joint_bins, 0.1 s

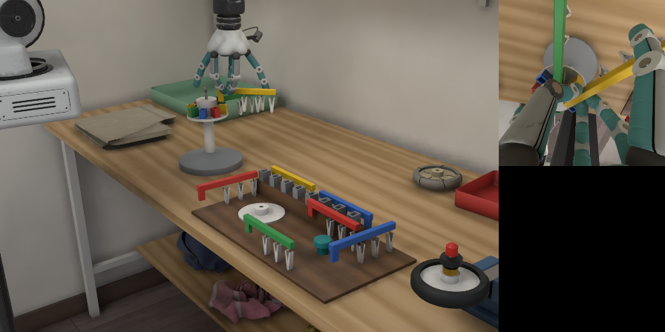R joints -22 35 101 5 46 140, 553 213 986, -6 4 -100, -52 -85 0, 8, tips 0 -12 146, 89 -29 145, 7 10 146, -7 10 145, -89 -29 145. Torso joints 770. Base. Camera 73 -1281 1387, 31 88 -36, 94 -35 -5

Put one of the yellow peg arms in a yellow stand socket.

128 128 128 128 128 128 7 128 128 128 128 128 128 128 127 127 127 127 128 128 128 128 128 128 128 128
